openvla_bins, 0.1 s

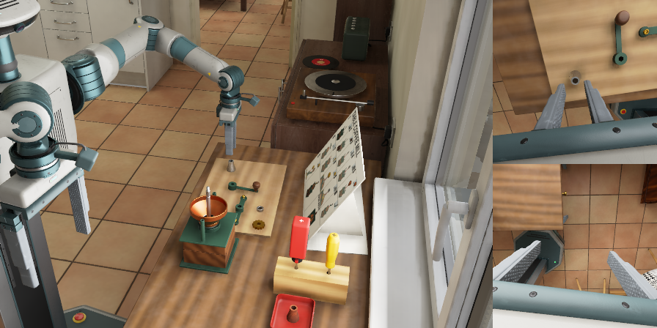R -313 145 918, -1 84 54, -36 50 -79, 128. L -54 -55 1907, -1 84 54, -20 52 -83, 36. Base. Camera 1080, 1 -84 -54

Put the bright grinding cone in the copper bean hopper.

128 128 128 128 128 128 255 128 136 133 128 128 128 72 128 128 128
